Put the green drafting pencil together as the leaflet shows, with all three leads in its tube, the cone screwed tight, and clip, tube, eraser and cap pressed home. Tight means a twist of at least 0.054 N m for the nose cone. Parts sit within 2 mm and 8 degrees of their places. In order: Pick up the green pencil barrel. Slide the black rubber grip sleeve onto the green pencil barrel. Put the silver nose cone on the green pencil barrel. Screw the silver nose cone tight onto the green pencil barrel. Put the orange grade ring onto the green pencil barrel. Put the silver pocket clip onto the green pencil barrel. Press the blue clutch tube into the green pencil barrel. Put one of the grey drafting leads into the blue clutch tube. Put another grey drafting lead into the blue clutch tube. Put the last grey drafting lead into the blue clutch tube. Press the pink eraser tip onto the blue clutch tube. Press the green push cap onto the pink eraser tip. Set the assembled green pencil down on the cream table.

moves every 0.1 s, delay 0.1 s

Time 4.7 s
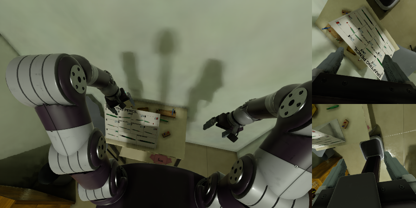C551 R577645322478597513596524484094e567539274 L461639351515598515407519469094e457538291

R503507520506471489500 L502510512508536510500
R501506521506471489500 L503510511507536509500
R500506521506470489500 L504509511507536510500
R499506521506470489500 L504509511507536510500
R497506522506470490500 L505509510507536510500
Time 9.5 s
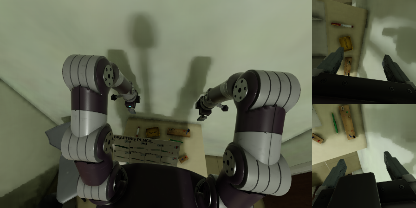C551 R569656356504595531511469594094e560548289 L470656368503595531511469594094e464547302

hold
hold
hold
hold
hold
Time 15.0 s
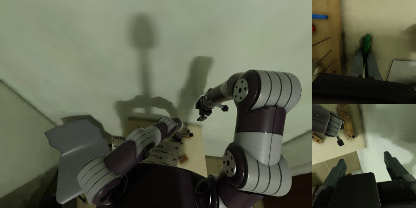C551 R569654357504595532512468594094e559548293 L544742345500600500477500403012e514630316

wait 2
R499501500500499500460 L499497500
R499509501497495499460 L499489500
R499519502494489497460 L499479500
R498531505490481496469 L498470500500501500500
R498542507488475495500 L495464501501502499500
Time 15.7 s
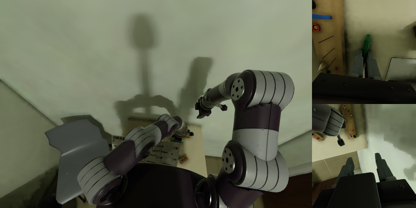C551 R569661358503596526499474596029e560554301 L544736345500600500477500403012e515621317

R498549508486472496500 L484463509505507497500
R498550508486471498500 L471465517509512495500
R498548506489475499500 L462466521512514493500
R498545504492481500500 L457466523514512493500
R498541502496489500500 L454461523515504493500
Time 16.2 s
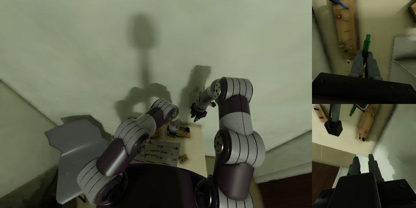C551 R569687362500600503453498588023e562577319 L532718352511598514462518409012e504597321

R499536500499495500500 L452456522515495492500
R499530499 L451452523516491492500
R499523499 L451451523518493494500
R499512499 L457452520520505500500
R500503499 L465456517522518507500
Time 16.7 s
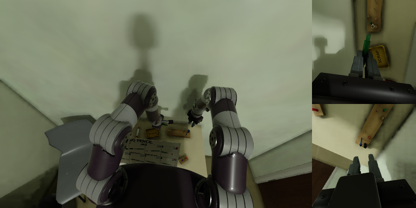C551 R569704363500600499447500585023e563590324 L507694365522587544471549418012e484576320

L477463512521527511500
L488469506520533513500
L496474502520535514500
L500477499520536513500
L503478497520536512500
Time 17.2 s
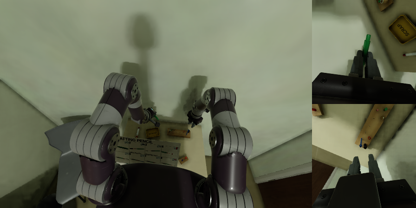C551 R569704363500600500447500585023e563590324 L499677369534573559426560469012e473568316

L504479495521536511500
R499499499 L506481492522535510500
L508482489523535509500
L509482486525534507500
L509483483526534505500
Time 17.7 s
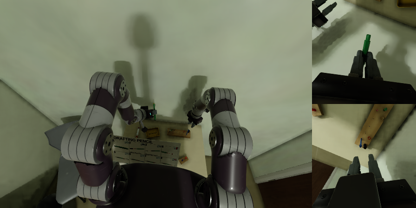C551 R569704363500600500447500585023e563590324 L502666365559558556419540544012e464566315

L508484480527533503500
L507483479528532501500
L505484477528529499500
L503485476527526497500
L502486478524522496500
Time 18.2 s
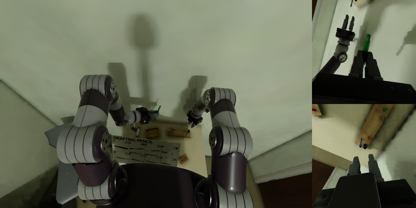C551 R569704363500600500447500585023e563590324 L505658355584537539458500591012e456571316

L501488480520518495500
L500490485515513496500
L499493489511508497500
L500497493506504498500
L500499497
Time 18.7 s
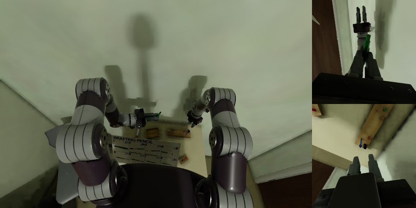C551 R569704363500600500447500585023e563590324 L505653347594522525481474595012e452574317

hold
hold
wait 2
L501499499
hold
hold
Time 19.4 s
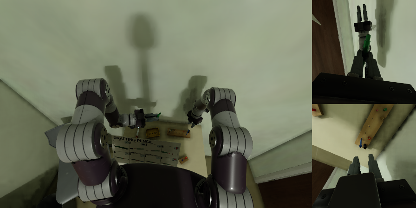C551 R569704363500600500447500585023e563590324 L506653347594522525481474595012e452574317

hold
R500501500500509500500
R501502500500520500500
R501503500500530500500
R501505501501537499500
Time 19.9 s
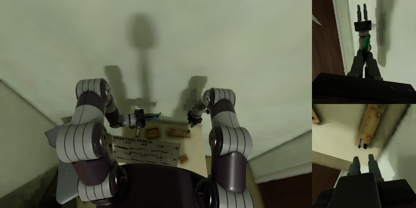C551 R569705363500600500471500596023e563591324 L506653347594522525481474595012e452574317

R501506501501543499500
R501506501500546500500
R502506501500548500500
R502507501501549500500
R502507501501549500500
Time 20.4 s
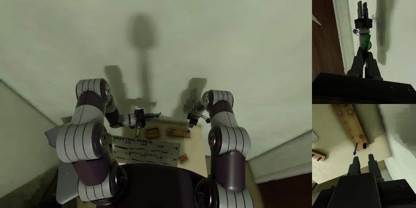C551 R570709364500600501553499585023e564595325 L506653347594522525481474595012e452574317

R501507501501548500500
R501508501501548500500
R501510501501546500500
R502510501500540500500
R501510501500533500500
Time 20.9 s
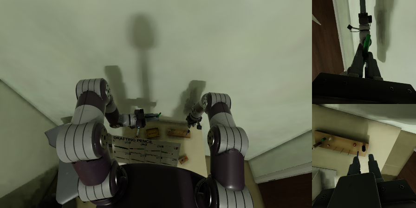C551 R571714366501600501599499516023e564600326 L506653347594522525481474595012e452574317

R501515500501526500500
R500521499501520500500
R500522499501511501500
R500520500
R501512499
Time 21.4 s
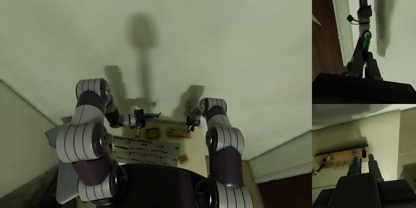C551 R571725366500600501599500486023e564610327 L506653347594522525481474595012e452574317

hold
L500499498
hold
R499500499
R499504498499500500500
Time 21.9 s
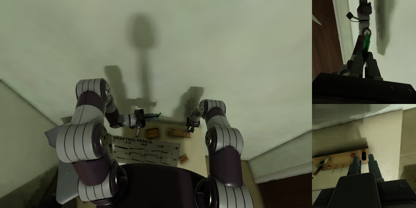C551 R571726366500600502599500486023e565611327 L506653347594522525481474595012e452574317

R499508497498500500500
R499510497
R499510498499500500500
R500509499
R500508499
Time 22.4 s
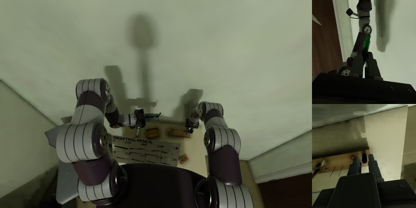C551 R570731365500600499599500486023e564616327 L506653347594522525481474595012e452574317

hold
R500501499501500500486
R500499499
hold
hold
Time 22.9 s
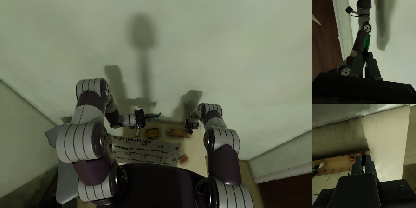C551 R570733365500600500599500486012e564618327 L506653347594522525481474595012e452574317

R500498499500500500497
R500490499500500500505
R500480499
R500467500
R499457499
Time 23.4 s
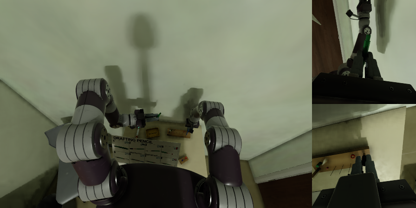C551 R570725365500600500599500486012e564610327 L506653347594522525481474595012e452574317

R496444499500501500500
R492435498501501500500
R483433494504501501500
R474435490506502502500
R469436489508503502500
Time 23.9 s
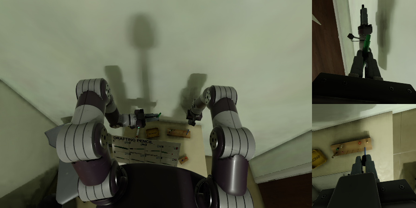C551 R564692363500600507599501484012e560579319 L506653347594522525481474595012e452574317

R468436489509503502500
R468437489508502503500
R468437490508502503500
R468436490509503503500
R467437489508503503500
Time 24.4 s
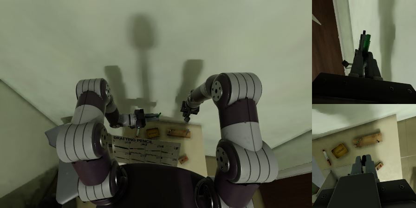C551 R547659358497597525598508480012e551552297 L506653347594522525481474595012e452574317

R463440486505504506500
R457445484502506510500
R450454480496509514500
R447463478492511516500
R454473482491509515500
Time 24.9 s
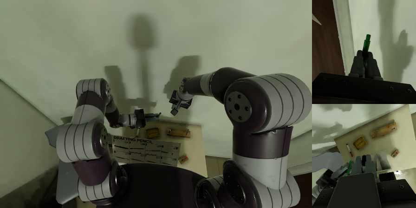C551 R523632349484595527591525466012e547540278 L506653347594522525481474595012e452574318

R464484486492507513500
R478498493495504508500
R489508499
R496507500
R499502499500500501500
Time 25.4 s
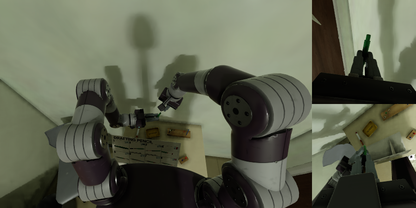C551 R513631346474594521585533458012e545540278 L506653347594522525481474595012e452574317

hold
hold
R499501495
R497503492500500501500
R496503492
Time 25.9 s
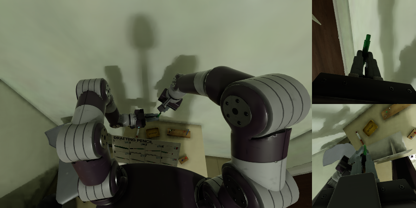C551 R512632345473594521584533458012e545540278 L506653347594522525481474595012e452574318

R497502493500500501500
R498502495
R499502497
R500502499
R500502500
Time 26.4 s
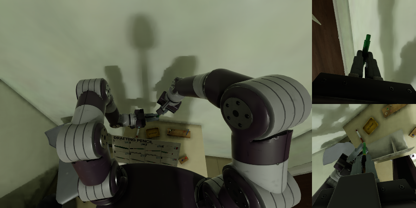C551 R511634343472594521584534458012e545540277 L506653347594522525481474595012e452574318

R500502500
R500502499
hold
hold
R500499499
hold
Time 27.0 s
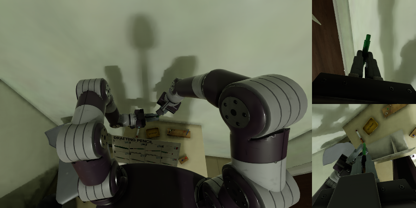C551 R510635343472594521584534458012e545541278 L506653347594522525481474595012e452574318

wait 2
R498508500
R496516502
R495519503
R495516503
R497511501
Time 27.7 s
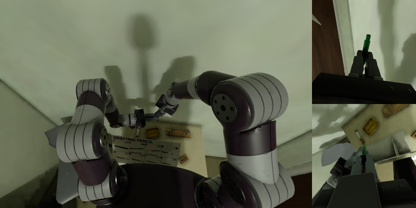C551 R508642345472594520584534458012e542544283 L506653347594522525481474595012e452574317

R499505499
hold
R500500499500500500514
R500501499500500500511
hold
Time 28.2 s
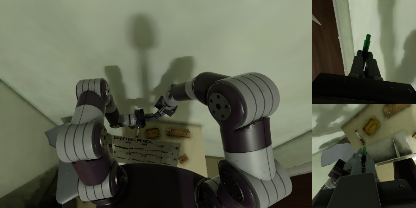C551 R508644345472594520584534458024e542545284 L506653347594522525481474595012e452574318

R501499499
R501496498
R504487496
R508480497500501500500
R515485508500509499500
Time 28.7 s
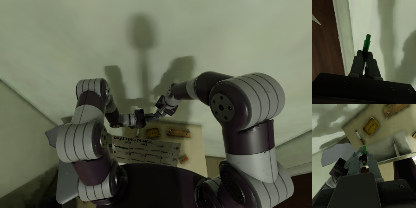C551 R509639345472594521584534458023e543543281 L506653347594522525481474595012e452574317

R522498523500518498500
R528515537500526497500
R530528544500532497500
R528541539499534498500
R526550528497533500500 L501499499500501500500
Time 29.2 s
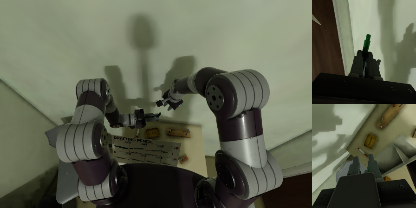C551 R523649363488595528556530423023e543550295 L506653347594522525481474595012e452574317

R522558514494531502500
R520564505492530503500
R518566500491529503500
R517567499491528503500
R516567499491528502500
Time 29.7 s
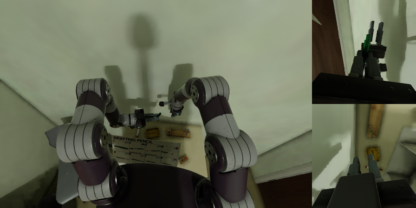C551 R533683367496599516506516402023e542572315 L506653347594522524482474595012e452574317

R516567499491528501500
R517566499492528500500
R516563499493527500500
R514555499494522499500
R511546499496515499500
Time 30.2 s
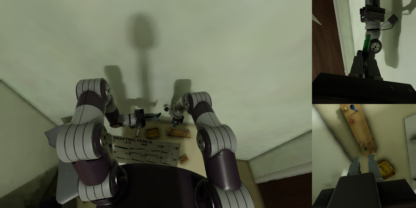C551 R541716368500600501459500409023e545603327 L506653347594522524482474595012e452574317

R508535500
R505524501501502500500
R503512500
hold
R500500499
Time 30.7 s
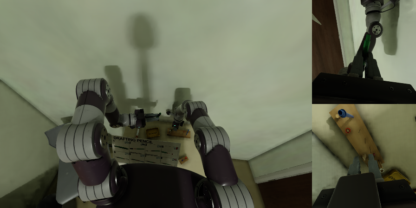C551 R544728368500600499453499412023e547614328 L506653347595522524482474595012e452574317

hold
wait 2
R499505500501500501500
R497511501
R498514501501500501500
R499513500
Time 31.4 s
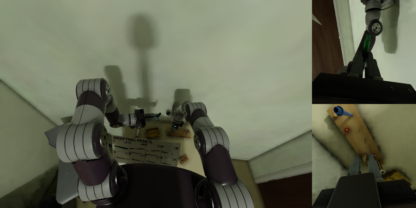C551 R543731369499600500453500412023e546619328 L506653347595522524482474595012e452574317

R500512499
R500511499
hold
R500501499500500500485
R500499499
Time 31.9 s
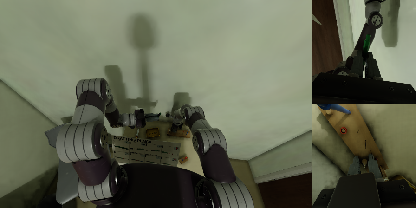C551 R543737369499600501453500412022e546623327 L506653347595522524482474595012e452574317

hold
hold
R501497499
R500487499
R499473498500499500500
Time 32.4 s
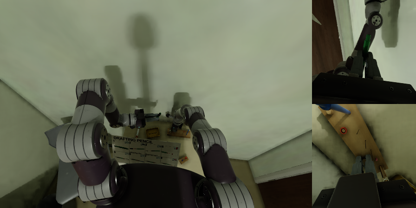C551 R543735369499600501453500412011e546621327 L506653347595522524482474595012e452574317

R496457496501492500500
R493447495502483500500
R492446493503469500500
R493451493503456499500
R494455493504451498500
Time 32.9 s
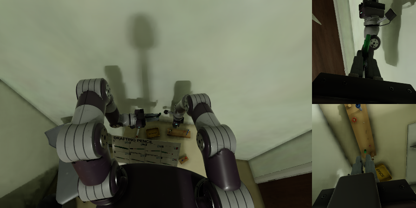C551 R539710367498600506495506400011e545595325 L506653347595522524482474595012e452574317

R493456493505450497500
R493455494506449497500
R493455493505449496500
R493455493506449494500
R493455493506450493500
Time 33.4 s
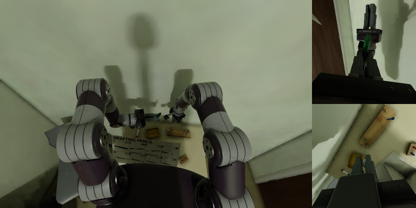C551 R535686363496599515577513438011e544573315 L506653347595522524482474595012e452574317

R493456493506450493500
R494456494506450492500
R494455494507450491500
R493455493507450490500
R493455493507450489500
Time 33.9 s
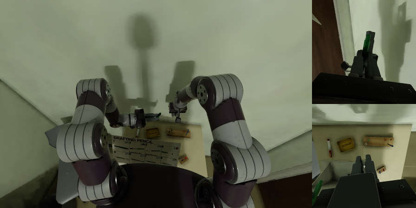C551 R532663360494597524597500525011e544556300 L506653347595522524482474595012e452574317

R493456493508451488500
R492457493508451487500
R491460491507451487500
R489466488506451488500
R486473485505451488500
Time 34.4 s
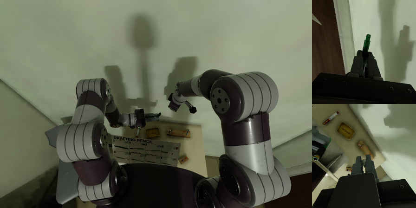C551 R527642356491595531538475589011e545545285 L506653347595522524482474595012e452574318

R483479482505451489500
R481484480504451490500
R480487477504451492500
R479491476504451493500
R479493476505453494500
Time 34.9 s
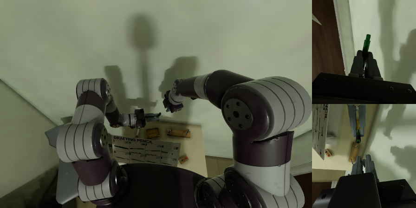C551 R517634345481594527450467580011e546540276 L506653347595522524482474595012e452574318

R480494477505456495500
R483496482505464496500
R487500487504473497500
R491506493502485499500
R494510498501494500500
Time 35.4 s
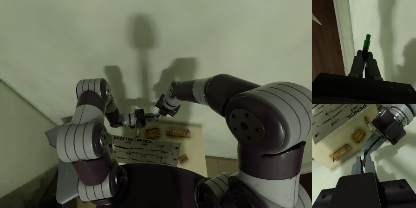C551 R509634338474594522413468537011e545540273 L506653347595522524482474595012e452574318

R497508500
hold
hold
L500499498
R501499499
